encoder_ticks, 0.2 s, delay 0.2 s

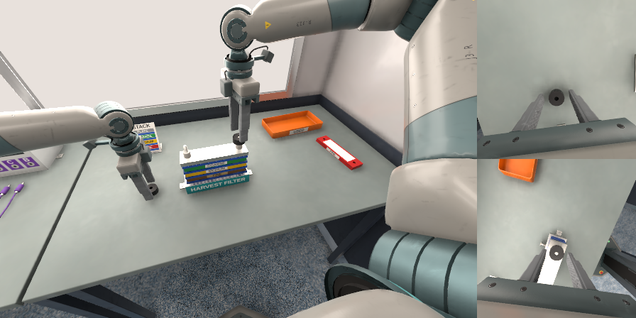R joints 129 43 -120 111 -64 79 149, 545 -243 195, 0 0 -100, -100 2 0, 53. L joints 99 21 -106 97 97 -77 -27, 605 58 27, 0 0 -100, 98 -19 0, 64. Torso joints 589. Base. Head -26 43. Camera 130 -37 520, 65 -32 -69, -44 -90 0
3521,2534,677,3307,1319,2951,3743,53,3174,2290,848,3151,3150,1174,1736,64,589,0,0,2048,1750,2538

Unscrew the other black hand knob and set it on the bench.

3492,2539,675,3327,1283,2929,3684,29,3273,2291,892,3132,3252,1096,1709,81,589,0,0,2048,1751,2538
